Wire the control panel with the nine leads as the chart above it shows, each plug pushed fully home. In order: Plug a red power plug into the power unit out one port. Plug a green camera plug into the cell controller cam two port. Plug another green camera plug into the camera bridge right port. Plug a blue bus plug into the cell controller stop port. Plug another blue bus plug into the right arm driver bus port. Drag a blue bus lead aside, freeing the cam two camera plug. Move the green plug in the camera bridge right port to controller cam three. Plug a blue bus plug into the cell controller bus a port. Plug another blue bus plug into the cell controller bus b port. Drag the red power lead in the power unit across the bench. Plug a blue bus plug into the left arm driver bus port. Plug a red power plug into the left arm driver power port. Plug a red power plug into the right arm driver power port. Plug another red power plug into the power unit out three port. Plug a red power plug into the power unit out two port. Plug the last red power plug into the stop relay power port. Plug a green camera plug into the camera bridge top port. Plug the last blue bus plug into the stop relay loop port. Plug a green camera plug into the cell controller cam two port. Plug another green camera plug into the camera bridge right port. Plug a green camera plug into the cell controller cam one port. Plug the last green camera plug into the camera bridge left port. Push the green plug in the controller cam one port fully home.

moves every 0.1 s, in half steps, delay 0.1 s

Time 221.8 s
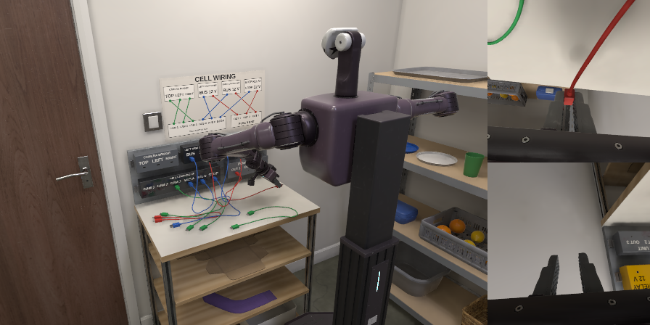C521 R609647676450565558424500434026e702575594 L541681634554575538442500581012e472603543

L497496521500464500500
L497494521500464500500
L496494523502464501500
L495494522502462501500
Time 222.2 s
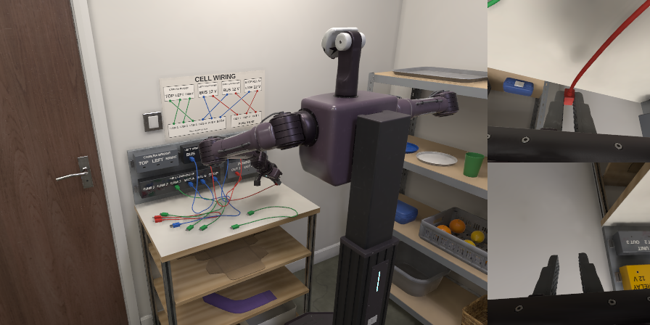C521 R609647676450565558424500435026e702575594 L540680640541575552422500562012e473606543

L497492521500462500500
L497494521500464500500
L496494523500464500500
L496496520500464500500e519510520
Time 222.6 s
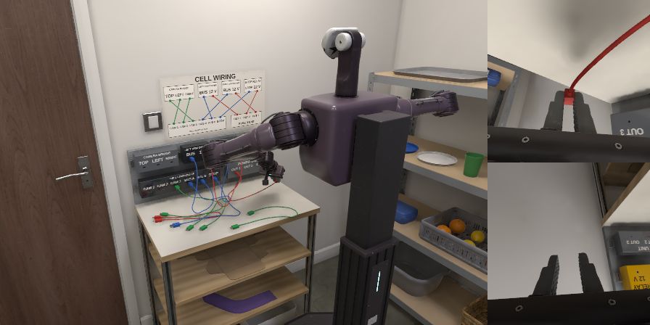C521 R609647676450565558424500435026e702575594 L539679645525575561407500538012e476609545

L497494521502464501500e521510523
L495494522502464501500e525514525
L495494522500462500500
L496494523500462500500
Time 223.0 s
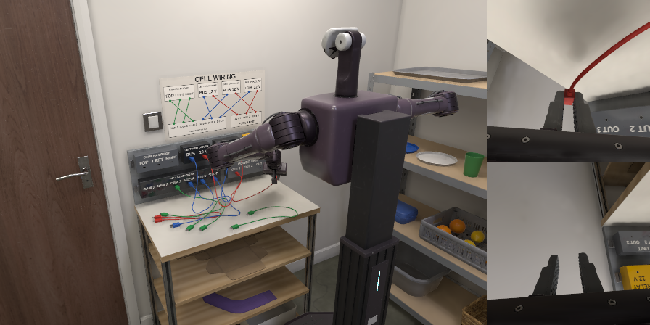C521 R609647676450565558424500435026e702575594 L538678651507575566401500511012e481612550

L497496521500464500500
L496494520500464500500
L496494520500464500500
L496494520502464501500
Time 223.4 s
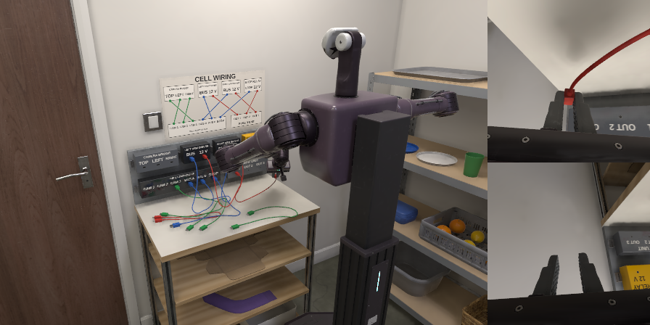C521 R609647676450565558424500435026e702575594 L537677656489575565402500483012e489617555

L495494522502464501500
L493494526500468500500
L490500531500474500500
L482502536500482500500e537488532
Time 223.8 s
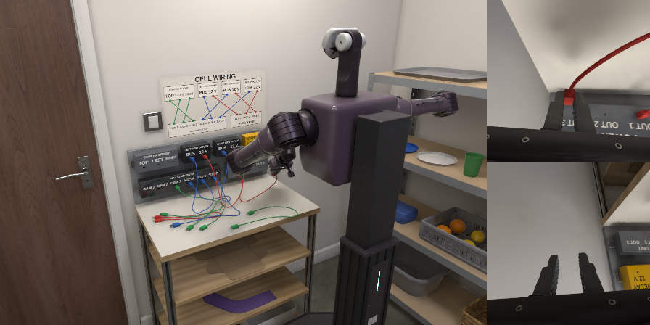C521 R609647676450565558424500435026e702575594 L536676662472575560409500459012e499620561

L478504540502490501500
L477506542502496501500
L481508535
L485504526
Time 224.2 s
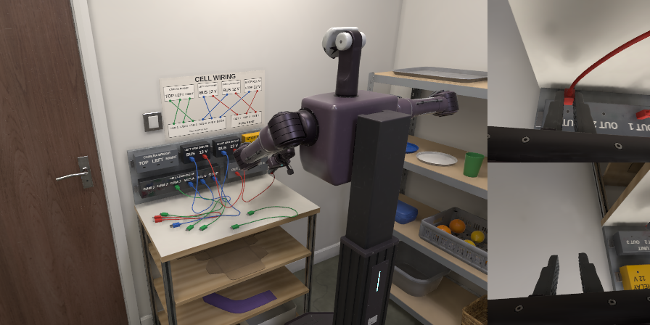C521 R609647676450565558424500435026e701575594 L531678672468575558412499452012e504617566

L491500511
hold
hold
hold
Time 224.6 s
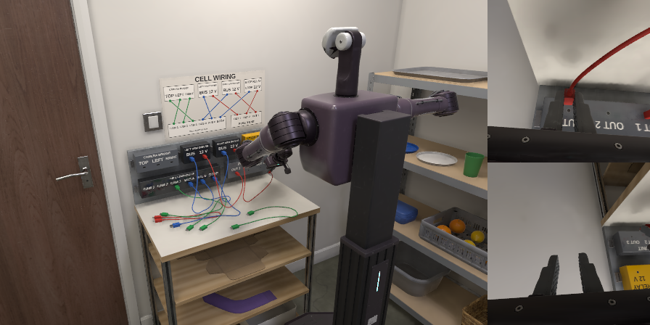C521 R609647676450565558424500435026e702575594 L530679674468575558412499452012e505616567

L491500509
L485500519
L481500526500498500500
L479500530
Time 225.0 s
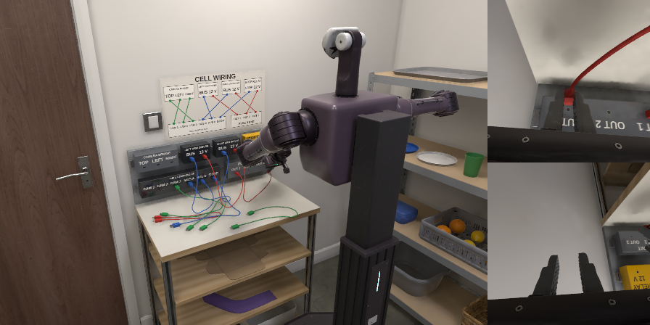C521 R609647676450565558424500435026e702575594 L528679677468575558412499452012e507615569

L480498528
L484496521501500498500
L488498514
L491498509500500500500
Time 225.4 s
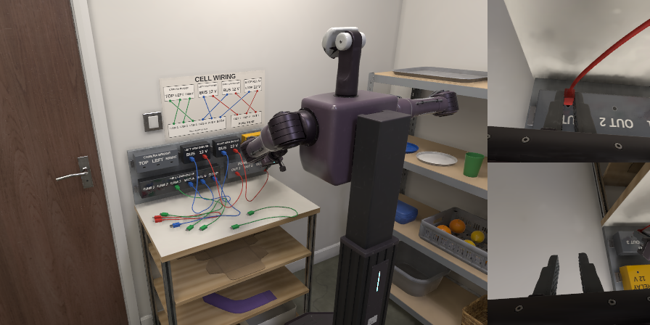C521 R609647676450565558424500435026e702575594 L524679683468575558413500451012e510613572

L493498508
L493498508
L491500511
L489500515
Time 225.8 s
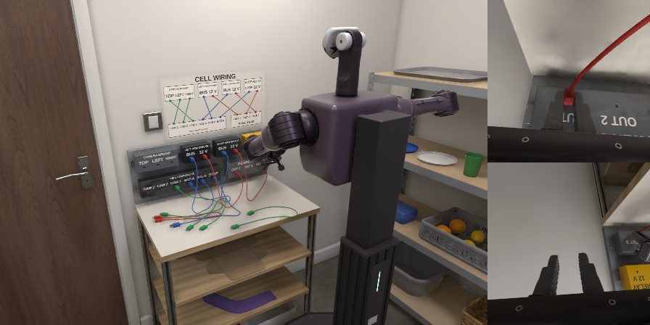C521 R609647676450564558424500435026e701575594 L523679685467575557413499451012e513611573

L488500518
L488500518
hold
L490500510
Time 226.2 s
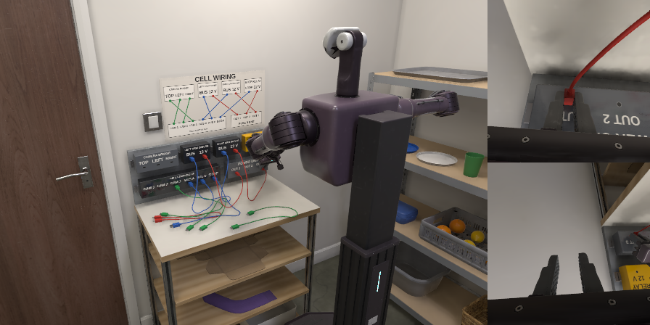C521 R609647675450564558424500434026e701575594 L522679687467576557413499451012e515610575

hold
hold
L496500503
L500500496
L501500494
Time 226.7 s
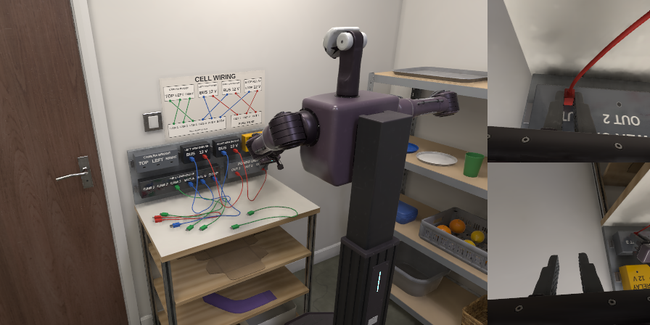C521 R609647676450565558424500434026e701575595 L522679687467575557413499451012e513611574

hold
hold
hold
L500498496500500500514
